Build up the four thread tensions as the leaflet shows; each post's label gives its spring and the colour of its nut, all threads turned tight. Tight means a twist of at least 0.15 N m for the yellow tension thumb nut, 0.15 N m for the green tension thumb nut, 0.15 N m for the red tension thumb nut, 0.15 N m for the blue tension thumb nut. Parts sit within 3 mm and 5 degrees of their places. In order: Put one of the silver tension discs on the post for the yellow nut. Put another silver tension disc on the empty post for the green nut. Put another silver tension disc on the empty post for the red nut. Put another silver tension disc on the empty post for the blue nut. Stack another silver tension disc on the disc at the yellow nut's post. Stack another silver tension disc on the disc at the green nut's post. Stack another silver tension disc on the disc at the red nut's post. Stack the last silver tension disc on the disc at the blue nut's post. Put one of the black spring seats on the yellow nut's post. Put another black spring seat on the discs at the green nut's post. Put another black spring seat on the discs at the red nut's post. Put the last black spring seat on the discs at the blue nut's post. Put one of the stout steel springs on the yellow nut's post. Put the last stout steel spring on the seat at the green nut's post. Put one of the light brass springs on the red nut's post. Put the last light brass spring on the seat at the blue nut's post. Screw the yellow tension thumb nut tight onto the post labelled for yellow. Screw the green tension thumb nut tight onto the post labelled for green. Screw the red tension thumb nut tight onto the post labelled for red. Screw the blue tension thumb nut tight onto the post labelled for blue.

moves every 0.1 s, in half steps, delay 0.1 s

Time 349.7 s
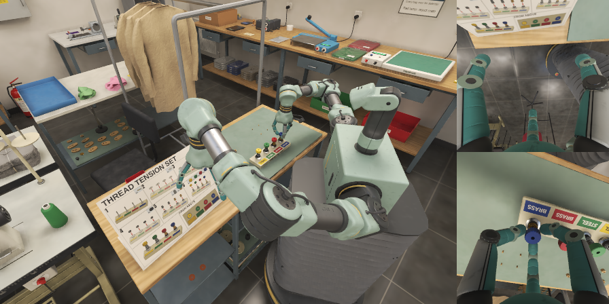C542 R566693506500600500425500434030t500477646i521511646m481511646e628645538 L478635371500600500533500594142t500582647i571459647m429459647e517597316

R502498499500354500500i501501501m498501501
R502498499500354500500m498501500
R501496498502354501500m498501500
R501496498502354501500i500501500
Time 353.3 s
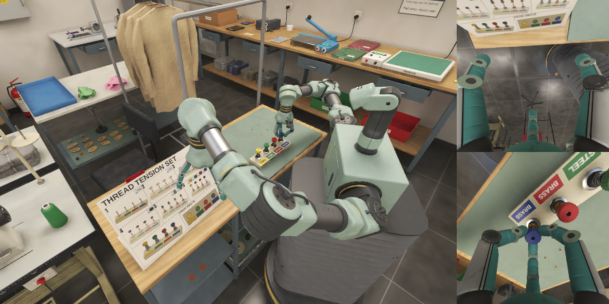C542 R566694506500600500410500545021t500482645i516509646m484510645e628646538 L478635371500600500533500594142t500582647i571459647m429459647e517597316

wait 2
R501494496502546501500
R501494496502590501500
R501494496500624500500
R501494496499636502500
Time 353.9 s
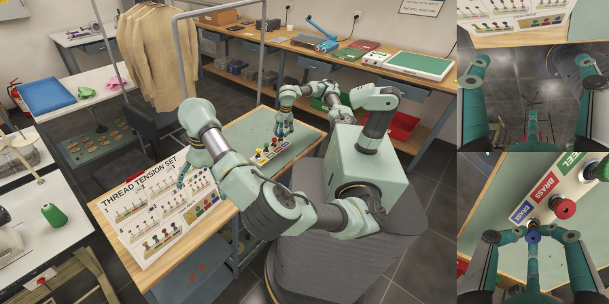C542 R566694506500600500426500567021t500482645i516509646m484510645e627646538 L478635371500600500533500594142t500582647i571459647m429459647e517597316

R503494497499640502500
R503494497500642500500
R501494496500642500500
R501496496500642500500
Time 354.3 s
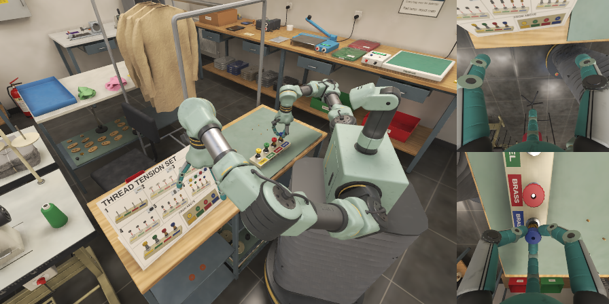C542 R566694506500600500495500600021t500482645i517509646m484510645e627646538 L478635371500600500533500594142t500582647i571459647m429459647e517597316

R501496498500642500500
R501494498500642500500
R501494498500642500500
R501494498500642500500
